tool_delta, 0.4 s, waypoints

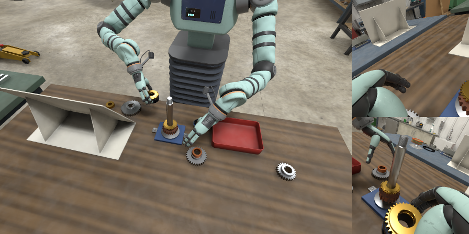R -102 505 556, 42 91 0, 0 0 -100, 51, tips 12 8 105, 18 71 105, 3 71 105. L 64 527 375, -36 91 21, 50 0 86, 81, tips 13 10 103, 18 -89 104, 4 -89 105. Base. Camera 625, 1 76 65, 100 -1 0

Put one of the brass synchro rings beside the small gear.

R474496551500500500485t504534492i499478496m501488498 L554517530500501500500t499501500i500499500m500501500 B500500500
